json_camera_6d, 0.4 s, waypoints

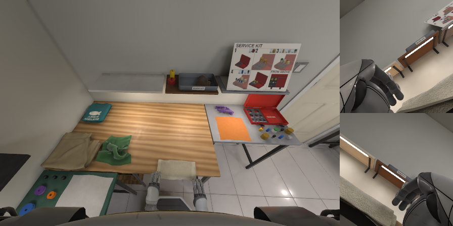R 156 459 717, -2 -34 94, -1 -94 -34, 56, tips 13 15 134, 25 87 135, 7 87 135, -11 87 131. L -74 409 733, 8 -34 94, -4 94 35, 25, tips 15 -28 134, 25 -69 135, 6 -69 135, -11 -69 131. Base. Head 0 48. Camera 837, 0 -67 -74
{"right": {"position": [0.156, 0.459, 0.717], "rotation": [-1.000, 0.018, -0.019, -0.010, -0.939, -0.343], "gripper": 0.056, "thumb": [0.013, 0.015, 0.134], "index": [0.025, 0.087, 0.135], "middle": [0.007, 0.087, 0.135], "ring": [-0.011, 0.087, 0.131]}, "left": {"position": [-0.074, 0.409, 0.733], "rotation": [0.996, 0.064, -0.058, -0.040, 0.938, 0.345], "gripper": 0.025, "thumb": [0.015, -0.028, 0.134], "index": [0.025, -0.069, 0.135], "middle": [0.006, -0.069, 0.135], "ring": [-0.011, -0.069, 0.131]}, "base": [0.000, 0.000, 0.000], "head": [-0.002, 0.839]}

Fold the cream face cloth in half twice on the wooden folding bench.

{"right": {"position": [0.156, 0.459, 0.717], "rotation": [-1.000, 0.020, -0.020, -0.012, -0.942, -0.335], "gripper": 0.056, "thumb": [0.013, 0.015, 0.134], "index": [0.025, 0.087, 0.135], "middle": [0.006, 0.087, 0.135], "ring": [-0.011, 0.088, 0.131]}, "left": {"position": [-0.074, 0.414, 0.735], "rotation": [0.996, 0.064, -0.057, -0.041, 0.940, 0.340], "gripper": 0.011, "thumb": [0.016, -0.034, 0.134], "index": [0.025, -0.061, 0.135], "middle": [0.006, -0.060, 0.135], "ring": [-0.011, -0.061, 0.131]}, "base": [0.000, 0.000, 0.000], "head": [-0.001, 0.839]}
